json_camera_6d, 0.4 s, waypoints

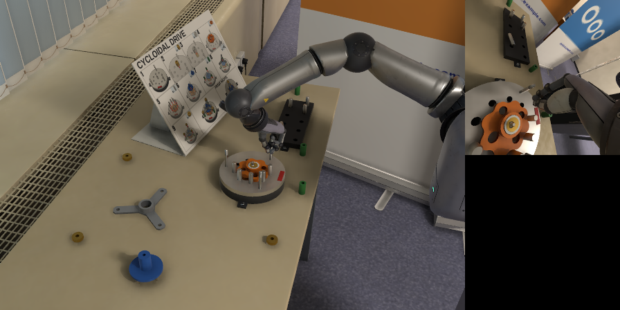R 97 -16 1338, 0 79 61, 88 -29 37, 0, tips 13 36 104, 20 42 105, 4 41 105, -8 34 49. Base. Camera 903, 0 -79 -61
{"arm": {"position": [0.097, -0.016, 1.338], "rotation": [-0.473, -0.539, 0.697, 0.881, -0.292, 0.372], "gripper": 0.000, "thumb": [0.013, 0.036, 0.104], "index": [0.020, 0.042, 0.105], "middle": [0.004, 0.041, 0.105], "ring": [-0.008, 0.034, 0.049]}, "base": [0.000, 0.000, 0.000]}

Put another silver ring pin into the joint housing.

{"arm": {"position": [0.097, -0.035, 1.330], "rotation": [-0.473, -0.539, 0.697, 0.881, -0.292, 0.372], "gripper": 0.000, "thumb": [0.017, 0.066, 0.087], "index": [0.015, 0.026, 0.097], "middle": [0.003, 0.027, 0.096], "ring": [-0.008, 0.035, 0.048]}, "base": [0.000, -0.001, 0.000]}
